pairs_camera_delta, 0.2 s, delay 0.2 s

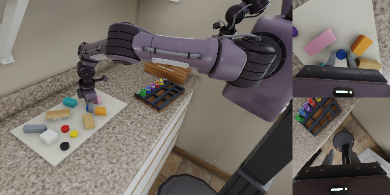R 322 -161 778, -13 80 59, 94 -9 32, 48. L -279 50 817, -12 80 59, 53 55 -64, 32. Base. Camera 577, 13 -80 -59

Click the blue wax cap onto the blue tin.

R: position x=+0 y=+0 z=+0 | L: position x=+0 y=+0 z=-1 rotation rx=+0.2 ry=-0.2 rz=+0.3 grip=-32
